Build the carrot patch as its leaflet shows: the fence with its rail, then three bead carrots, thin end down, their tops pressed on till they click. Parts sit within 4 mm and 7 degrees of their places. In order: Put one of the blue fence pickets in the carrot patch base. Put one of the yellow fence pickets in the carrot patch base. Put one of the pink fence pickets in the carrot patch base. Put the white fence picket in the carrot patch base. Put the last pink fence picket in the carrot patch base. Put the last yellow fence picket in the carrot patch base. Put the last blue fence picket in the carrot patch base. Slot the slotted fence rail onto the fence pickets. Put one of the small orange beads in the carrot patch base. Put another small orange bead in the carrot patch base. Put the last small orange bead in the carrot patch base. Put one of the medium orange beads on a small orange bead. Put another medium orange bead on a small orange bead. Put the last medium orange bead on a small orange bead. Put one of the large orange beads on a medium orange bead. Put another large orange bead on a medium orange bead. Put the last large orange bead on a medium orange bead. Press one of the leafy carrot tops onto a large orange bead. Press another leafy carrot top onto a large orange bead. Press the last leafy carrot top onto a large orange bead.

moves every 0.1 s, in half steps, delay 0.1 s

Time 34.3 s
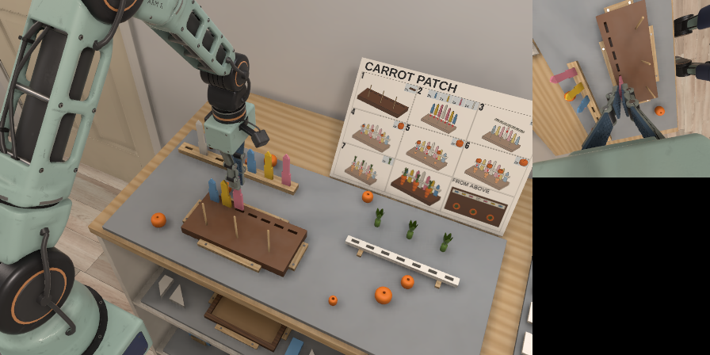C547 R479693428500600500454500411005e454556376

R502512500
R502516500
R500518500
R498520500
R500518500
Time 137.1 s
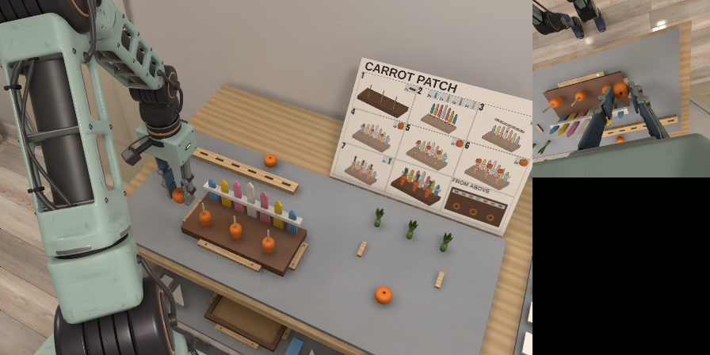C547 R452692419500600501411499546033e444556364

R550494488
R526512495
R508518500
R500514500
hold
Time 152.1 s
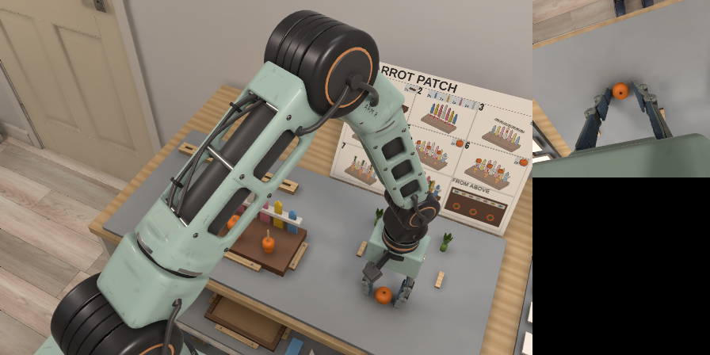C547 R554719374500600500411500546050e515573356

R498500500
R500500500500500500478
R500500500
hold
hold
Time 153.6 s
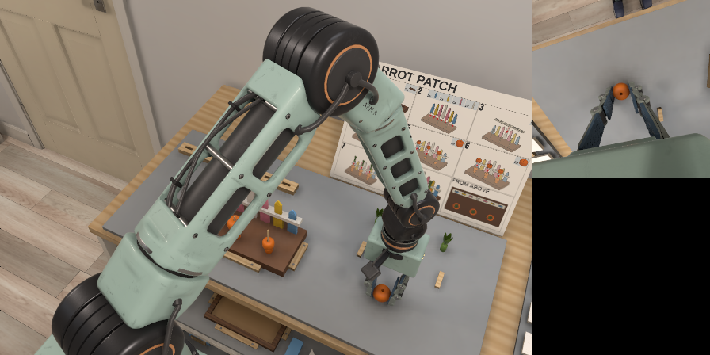C547 R553716374500600500411500547033e514572356

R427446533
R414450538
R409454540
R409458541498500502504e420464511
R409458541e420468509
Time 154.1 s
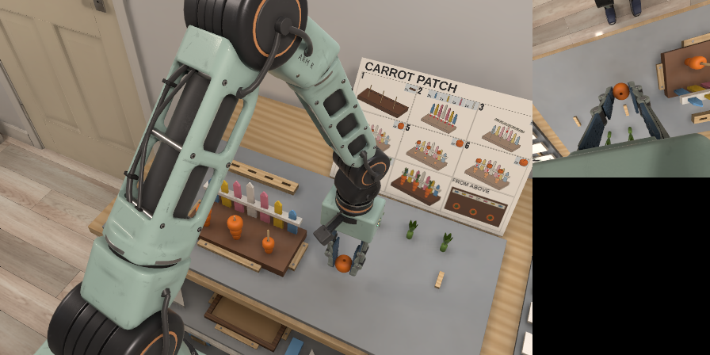C547 R531702384500600500411500547033e496559357

R409460543e424470500
R409462543500498500504e429472495
R407466541e432476493
R409468541
R427480533
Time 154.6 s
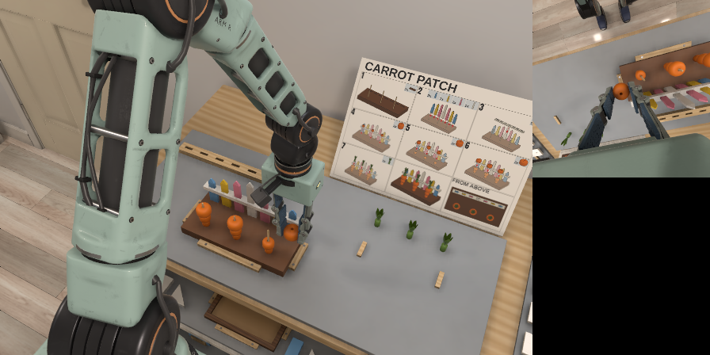C547 R506692395500600500411500546033e475551357

R448494523
R472510514
R493518505
R502514500
hold
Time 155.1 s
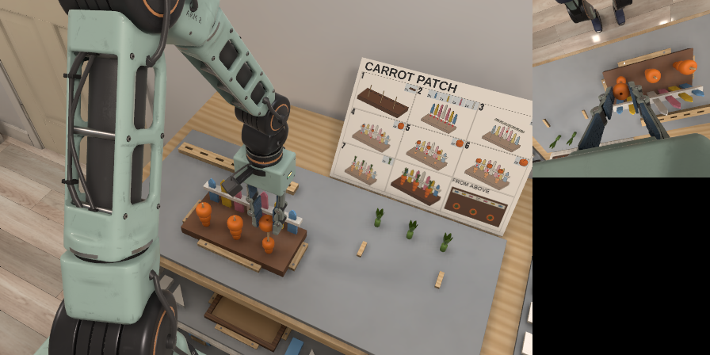C547 R496692399500600500411500546033e468551358

hold
hold
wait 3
R500504500
R500510500
R500514500
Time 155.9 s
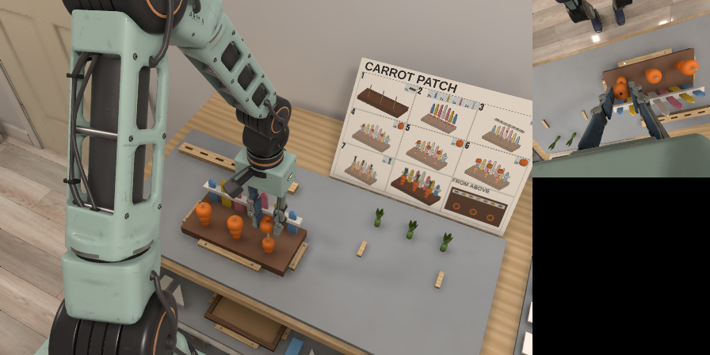C547 R496693399500600500411500546033e468551359

R500520500
R500534500
R500546500
R500540500
R500524500
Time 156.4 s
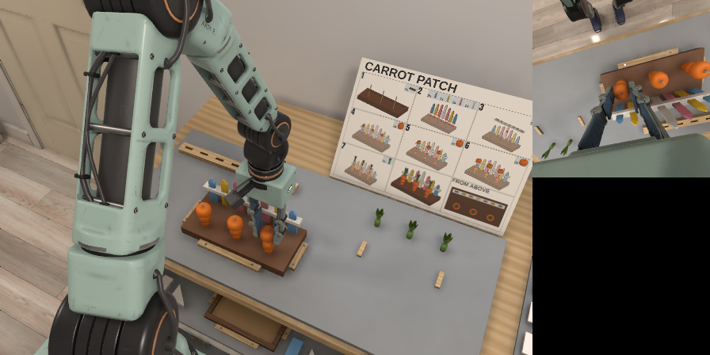C547 R496702399500600500411500546033e471555364

R500510500
hold
hold
R500504500500500500517
hold
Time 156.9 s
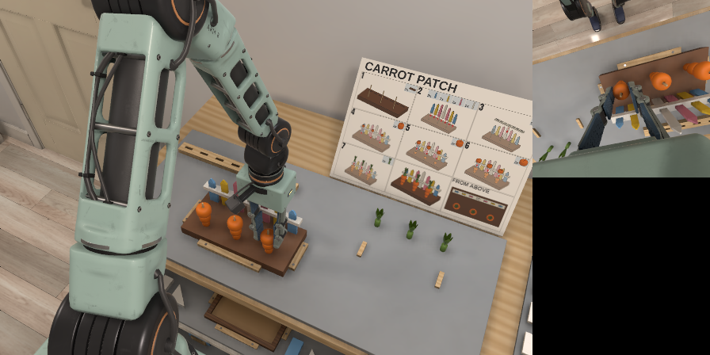C547 R496704399500600500411500546033e472557366

hold
hold
R498498500
hold
hold
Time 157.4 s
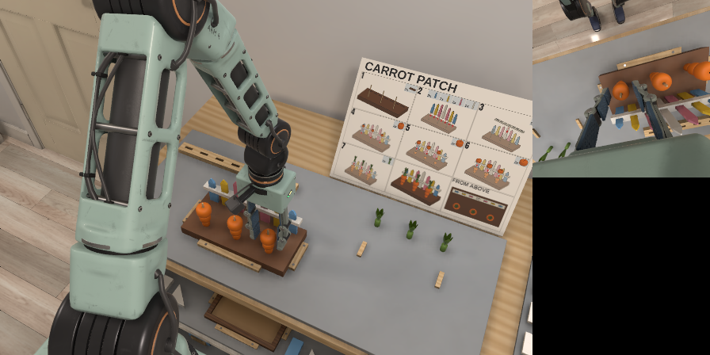C547 R496704399500600500411500546050e472557366

hold
R500474500
R504446499
R518422500
R541418501
R571440503
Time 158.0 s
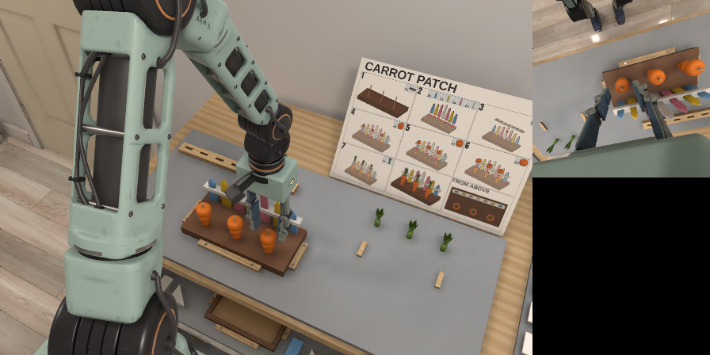C547 R498694399500600500411500546050e470551359

R598474503
R612502502
R612514502500500500485
R612516502
R612516502e558540523
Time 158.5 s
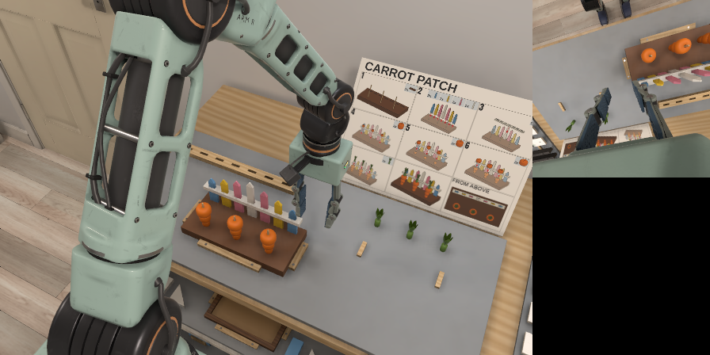C547 R520687400499600500411500546050e481553358

R612516502e559544521
R610516502e562546516
R612516502e565550512
R610516502e565552510
R610516502e564558506
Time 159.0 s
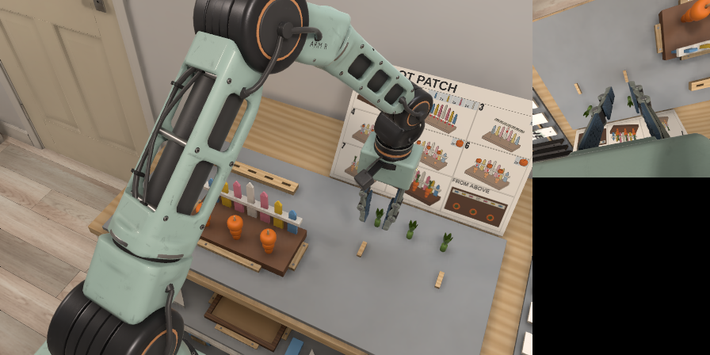C547 R554691401499600500411500546035e498566363

R612516502502502498500
R610520502
R606524503
R584538502
R557548502
